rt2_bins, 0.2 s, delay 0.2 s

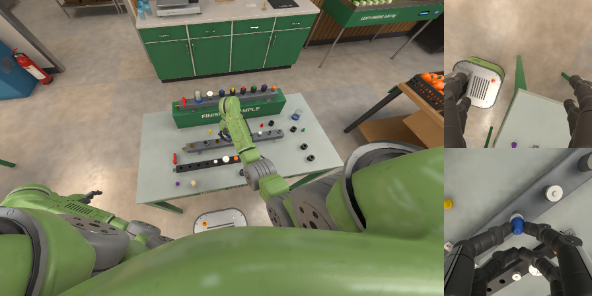R 535 -124 916, 0 0 -100, -61 -79 0, 9, tips 18 -13 146, 18 12 146, -18 6 143, -18 -6 143. L 248 491 968, 0 0 -100, 94 33 0, 126, tips 18 74 147, 18 -74 147, -18 -74 147, -18 74 147. Base. Head -10 62. Camera 96 -10 1639, 46 -8 -88, -18 -98 0

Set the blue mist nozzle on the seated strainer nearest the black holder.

0 128 128 127 128 128 128 228 128 125 129 128 132 129 128 131 129 128 125 129 128 128 128 128 128 128 0 128 128 128 128 128 128 128 128 128 128 128 128 128 128 128 128 128
